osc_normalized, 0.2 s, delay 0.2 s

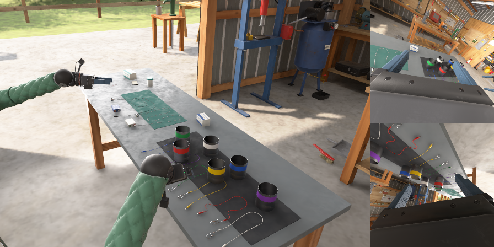R 680 -474 177, 61 34 -71, -73 59 -35, 110. L 798 183 315, 84 -54 -11, -50 -83 27, 110. Camera 169 -1083 833, 59 65 -48, 75 -66 3

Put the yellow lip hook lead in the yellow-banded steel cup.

[0.018, 0.033, -0.055, -0.284, -0.082, 0.256, -1.00, 0.000, 0.000, 0.000, 0.000, 0.000, 0.000, -1.00]
